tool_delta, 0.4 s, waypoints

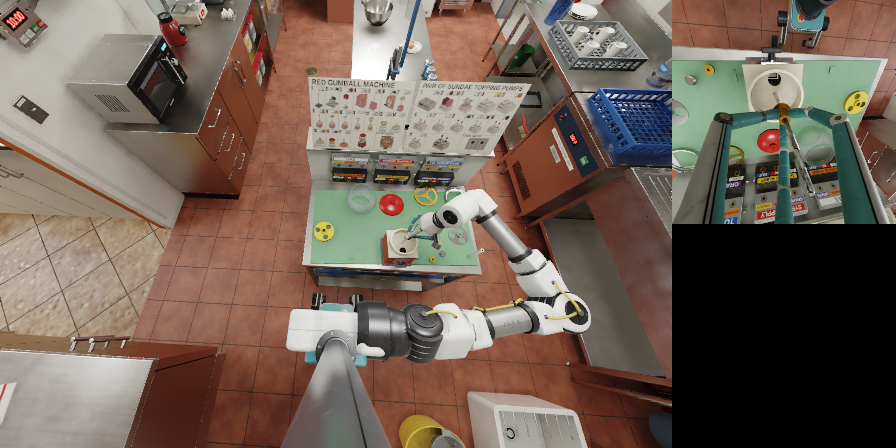R 304 874 336, -18 97 13, -84 -22 50, 13, tips 0 -14 199, 11 6 200, -11 7 200. Base. Camera 2027, 0 92 40, 100 1 0

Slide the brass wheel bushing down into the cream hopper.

R502480581500500500487t500505498i491493496m509494496 B500500500
